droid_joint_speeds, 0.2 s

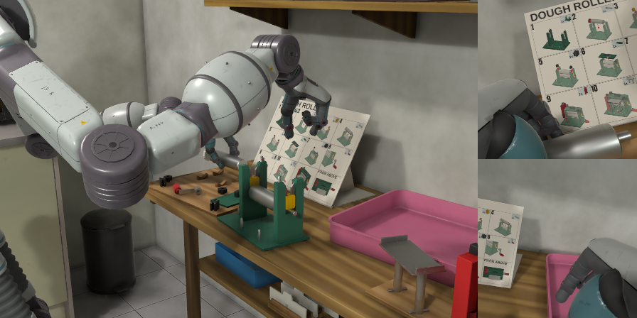R joints 47 54 -23 104 61 -72 34, 721 -337 1100, 1 33 -94, 100 -1 1, 27, tips 21 25 153, 22 91 155, 9 54 93. L joints 27 30 -26 106 5 -61 63, 728 205 878, 31 -24 -92, -90 -38 -21, 35, tips 21 -29 153, 30 -85 154, 6 -85 154. Torso joints 548. Camera 60 -1564 1433, 36 89 -28, 93 -38 -1

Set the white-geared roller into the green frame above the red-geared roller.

[0.02, 0.00, 0.00, 0.01, 0.00, -0.01, 0.01, 0.78, 0.000, 0.000, 0.000, 0.000, 0.000, 0.000, 0.000, 0.000, 0.000, 0.06, -0.15, -0.13, 0.31, -0.21, -0.24, 0.03, 0.83, 0.000, 0.000, 0.000, 0.000, 0.000, 0.000, 0.000, 0.000, 0.000, -0.003]
